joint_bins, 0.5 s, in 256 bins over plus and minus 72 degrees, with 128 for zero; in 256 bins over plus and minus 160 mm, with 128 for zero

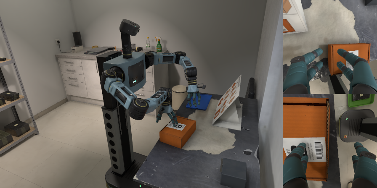R joints 66 21 -94 112 62 -87 -85, 337 -5 91, 4 0 -100, -100 4 -4, 112, tips 19 -65 132, 19 66 131, -19 66 131, -19 -65 131. L joints 81 54 -89 113 -102 67 -34, 483 141 190, 22 -24 -94, -11 -97 22, 34, tips 18 26 131, 19 -25 131, -19 -25 131, -19 26 131. Torso joints 722. Base. Camera 852 -1106 856, -49 77 -41, 86 51 -7

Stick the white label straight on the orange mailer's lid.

124 128 124 129 122 131 131 255 128 127 128 128 128 128 128 128 128 128 127 128 129 159 130 160 112 130 136 79 128 128 128 128 128 128 128 128 128 128 128 128 128 128 128 128
